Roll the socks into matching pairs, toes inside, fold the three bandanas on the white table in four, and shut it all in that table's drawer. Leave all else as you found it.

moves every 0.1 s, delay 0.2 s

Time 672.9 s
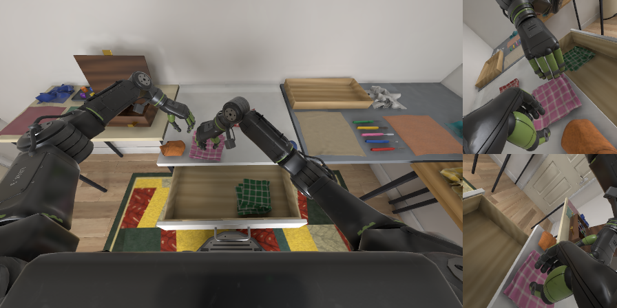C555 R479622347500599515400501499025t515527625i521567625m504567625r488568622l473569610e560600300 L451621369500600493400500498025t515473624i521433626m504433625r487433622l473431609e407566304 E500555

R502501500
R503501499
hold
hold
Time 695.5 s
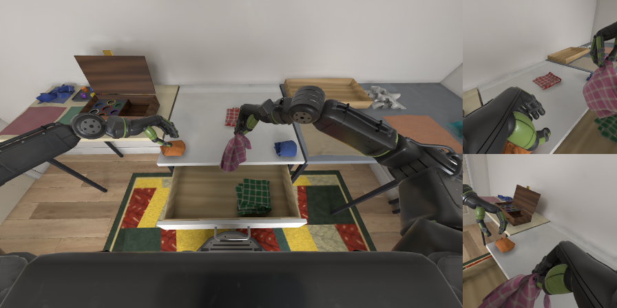C555 R508592341456589490455487588000t513539625i521551626m503549625r487547621l473549609e609574295 L449606343554584493466514407024t515473624i521434625m504433625r487433622l472431609e373560261 E500555

R510497516499510507500 L511501506499492494500e502497507
R510498515498509506500 L511501505498492495500e502500506
R509498515498509506500 L510501505498493495500
R509498515499509506500 L510501505499493495500
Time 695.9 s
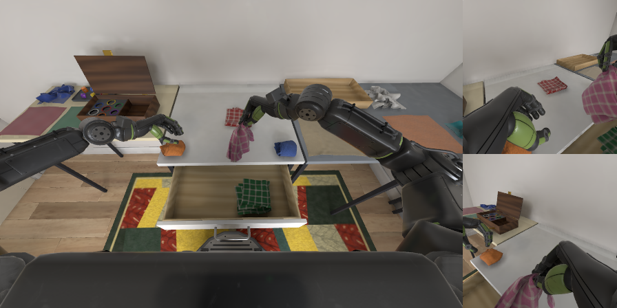C555 R512590349446584495470486594000t513539625i521551626m503549625r487547621l473549609e611576292 L454606346562578499480515403024t515473624i521434625m504433625r487433622l472431609e374560263 E500555

R509499514499508505500 L510501505499493495500
R508499514499508505500 L510501504499493495500
R507500514499508505500 L510501504499493496500
R507501512499507505500e500500500 L510501503499494496500
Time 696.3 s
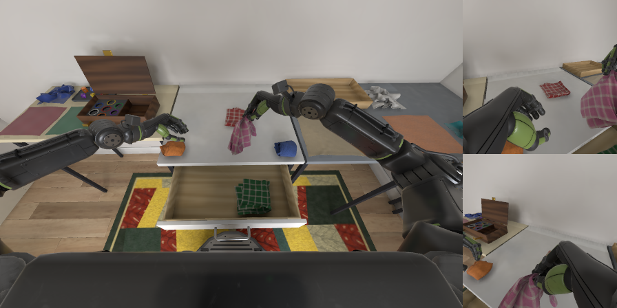C555 R516589357439579500483486598000t513539625i521551626m503549625r487547621l473549609e611577291 L458606349568573504491514401024t515473624i521434625m504433625r487433622l472431609e375562265 E500555

R504500507 L506500502
R502500501
hold
L500501499
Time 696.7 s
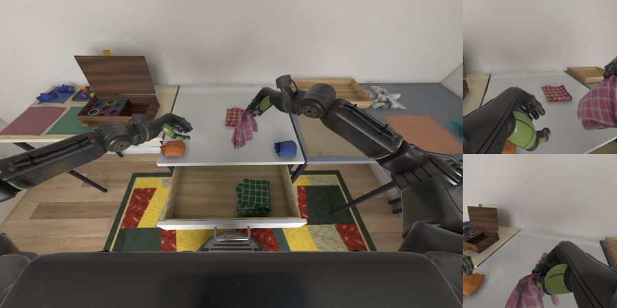C555 R518589362434575505493487599000t513539625i521551626m503549625r487547621l473549609e611577291 L462606351571570508500513401024t515473624i521434625m504433625r487433622l472431609e376566267 E500555

hold
hold
hold
hold
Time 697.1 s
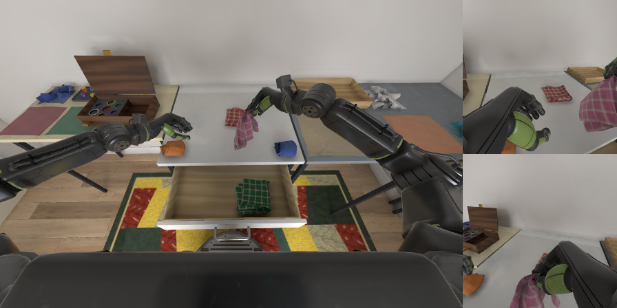C555 R518589362434575505493487599000t513539625i521551626m503549625r487547621l473549609e611577291 L461606351571570509500513401024t515473624i521434625m504433625r487433622l472431609e376566267 E500555

hold
hold
hold
R494502495500500499500 L498500499500501501500
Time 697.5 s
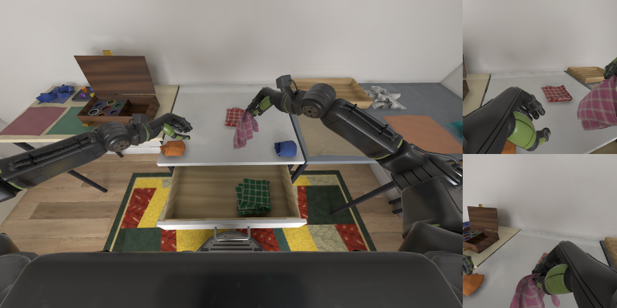C555 R518589362434575505493487599000t513539625i521551626m503549625r487547621l473549609e611577291 L461606351571570509500513401024t515473624i521434625m504433625r487433622l472431609e376566267 E500555

R488504492499499498500 L495500498500502503500
R484506491499499498500 L493500498501502504500
R484506491499499498500 L492501498501503504500
R484508491499499498500 L492500497501503504500
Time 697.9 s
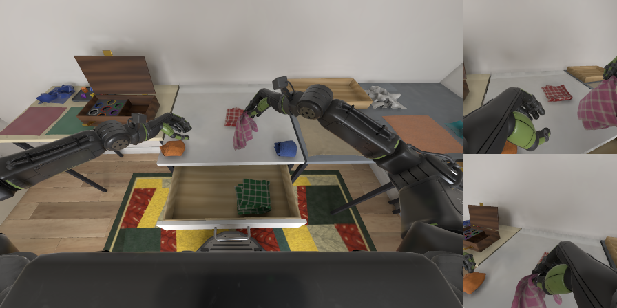C555 R515589360435576504492488599000t513539625i521551626m503549625r487547621l473549609e610578292 L460606351570571507498513401024t515473624i521434625m504433625r487433622l472431609e375564266 E500555

R484509492499498498500 L492500497501503504500
R484510494499498497500 L493501497501503505500
R484511496498499497500 L492500497501503505500
R483512497498499497500 L491500496501504506500
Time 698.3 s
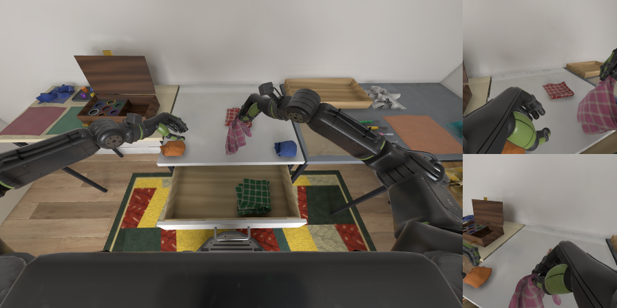C555 R508593357438578502490489599000t513539625i521551626m503549625r487547621l473549609e606580295 L457606350566575506493514401024t515473624i521434625m504433625r487433622l472431609e375562265 E500555

R482514497498498496500 L490501496501504506500
R482516501498498495500 L490502495502505507500e498493497
R482518505497498495500 L490503494503507509500e498493497
R483520509497497495500 L491504493503508511500e498494497
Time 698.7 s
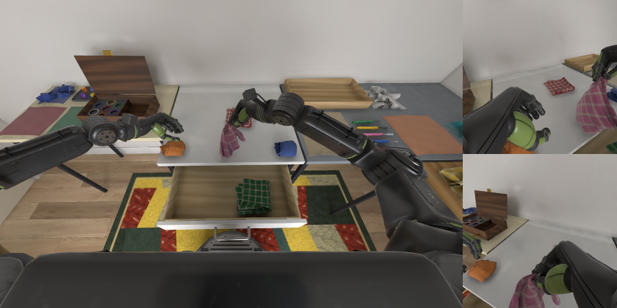C555 R501598355442581498487493599000t513539625i521551626m503549625r487547621l473549609e599582299 L452606349560580503486514402024t515473624i521434625m504433625r487433622l472431609e374560263 E500555

R485522513497497494500 L493505494503508511500
R489523515497498494500 L497505496503507509500
R492522516498498495500 L500505498503505508500
R495522518499499495500e483496509 L502504498504505508500
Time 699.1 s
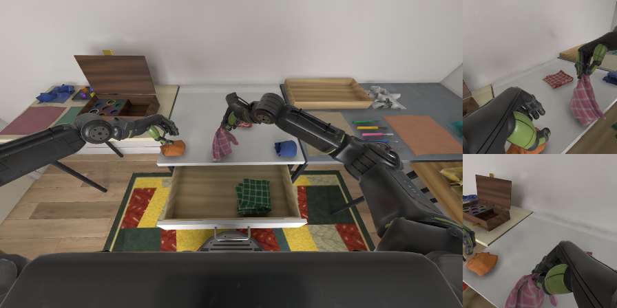C555 R493606359449586492483499598000t513539625i521551626m503549625r487547621l473549609e590583304 L448608346548588501473515405024t515473624i521434625m504433625r487433622l472431609e373558262 E500555

R496521520500499495500 L502504498504505507500
R497520521500499495500 L502504499503504507500
R498519521499499496500 L502504499503504507500
R499518520500500496500 L503503499503504506500
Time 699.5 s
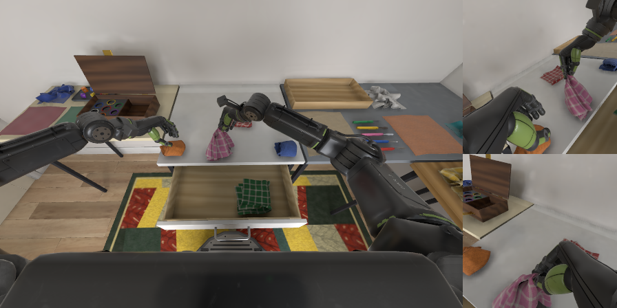C555 R490616367456589489480503598000t513539625i521551626m503549625r487547621l473549609e582582308 L447610346538593502464517408024t515473624i521434625m504433625r487433622l472431609e374558263 E500555

R500517518502501496500 L503503499502504505500
R501516516502501497500 L503503499502504504500
R501515515502501497500 L504503498502504503500
R501513514503501497500 L504503498502504503500
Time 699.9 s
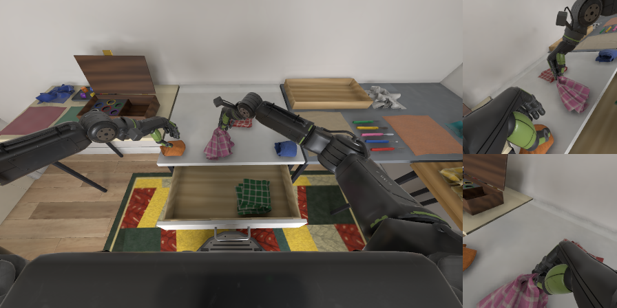C555 R490624376462592488480504598000t513539625i521551626m503549625r487547621l473549609e574582310 L447611346529596504457516411024t515473624i521434625m504433625r487433622l472431609e374558265 E500555

R500512514503501497500 L504503499502504503500
R500511513502501498500 L504503499502503503500
R501510512502501498500 L504502499502503503500
R501510511502500498500 L505502499502503503500
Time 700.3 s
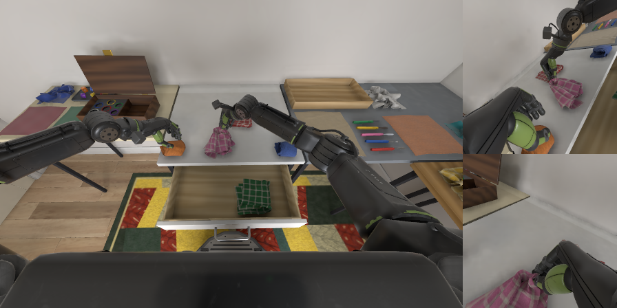C555 R490630383467594491481502598000t513539625i521551626m503549625r487547621l473549609e568582311 L448612346525597505451517414024t515473624i521434625m504433625r487433622l472431609e375559266 E500555

R501509510502500498500 L505502499501503502500
R501505506
hold
hold
